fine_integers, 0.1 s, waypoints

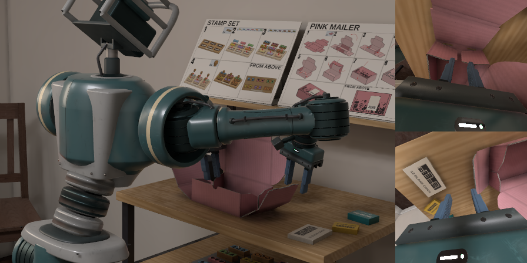R 461 -238 119, 11 22 -97, 5 97 23, 46. L 488 100 74, 6 -17 -98, 99 -7 7, 30. Base. Camera -906 -1229 567, 69 70 -18, 71 -70 2
46112,-23843,11873,1017,30176,3408,4552,48782,9984,7369,21766,20204,-1105,3044,0,0,0

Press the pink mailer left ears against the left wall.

46328,-23551,8752,955,30037,3464,4552,48675,10114,6257,21841,20321,-1192,3119,4,6,0
